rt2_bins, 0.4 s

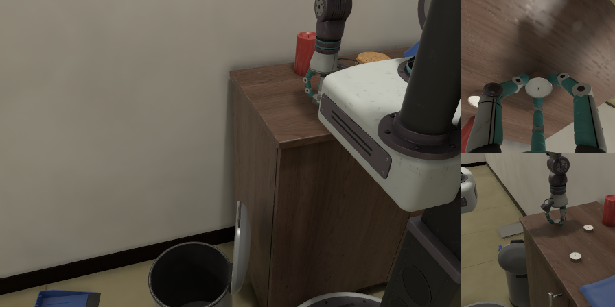R 441 -11 829, 1 0 -100, 0 100 0, 32, tips 0 -22 123, 20 12 123, -20 12 123. Camera -349 445 1297, 78 -21 -59, -27 -96 -2

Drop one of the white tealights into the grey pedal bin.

0 121 166 166 128 125 128 218 128 128 128 128 128 128 128 128 128
